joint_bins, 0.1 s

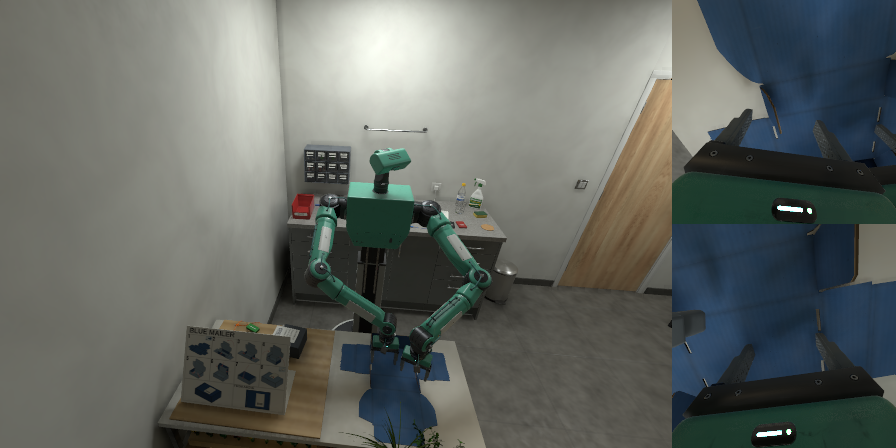R joints 71 4 -111 74 -112 63 -99, 569 60 900, 12 0 -99, 0 -100 0, 91. L joints 65 30 -89 76 71 -74 27, 646 181 943, 0 1 -100, -37 -93 0, 91. Torso joints 852. Base. Camera 1514 -88 2122, -87 -8 -49, -10 99 2

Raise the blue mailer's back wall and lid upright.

128 126 124 132 112 128 143 228 131 130 127 130 132 126 100 255 128 128 128 128
